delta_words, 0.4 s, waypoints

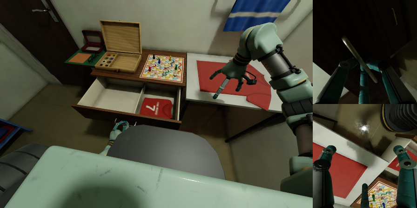R 344 402 387, 0 100 0, -98 0 17, 142, tips 0 -82 147, 71 41 147, -71 41 147. L -209 646 290, 16 35 92, -6 94 -35, 0, tips 0 2 146, 5 -6 147, -5 -6 146. Base. Head 10 55. Camera 709, 0 82 57, 100 0 0

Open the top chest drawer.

R right 0 L left 2 down 1 near 15 tipaway 0 open 51t500469475i463525459m536523461 B500500500
